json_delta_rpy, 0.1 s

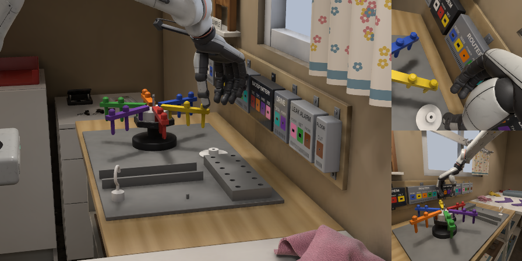R 708 -101 171, -1 0 -100, 77 64 -1, 42, tips 21 35 176, 30 98 178, 6 98 178, -17 99 173, -39 102 155. Base. Camera 243 -1760 583, 23 93 -28, 97 -24 0

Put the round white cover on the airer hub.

{"arm": {"position": {"x": 0.1, "y": -0.1, "z": -13.1}}}
